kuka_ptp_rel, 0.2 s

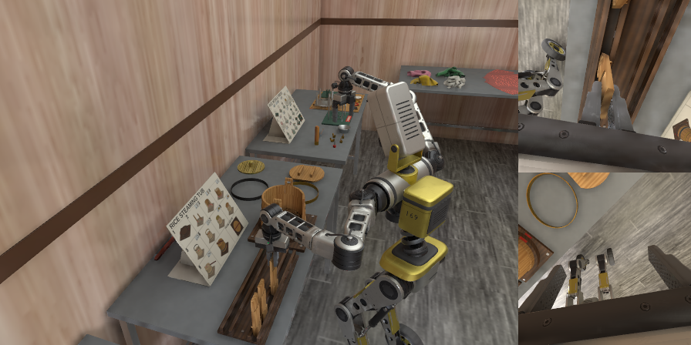R joints 135 23 -123 52 -51 106 -158, 516 -232 402, 0 0 -100, 0 -100 0, 110. L joints 80 122 -79 119 -84 90 -63, 196 522 150, 0 1 -100, 86 50 0, 10. Torso joints 387. Base. Camera -597 1200 1117, 68 -54 -50, -64 -77 -4

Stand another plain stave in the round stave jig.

R: PTP_REL {A1 0.02, A2 0.05, A3 0.00, A4 0.08, A5 0.00, A6 -0.02, A7 0.02}
L: PTP_REL {A1 0.47, A2 -0.05, A3 1.73, A4 -0.21, A5 0.78, A6 1.99, A7 0.00}
L: GRIP(0.1)
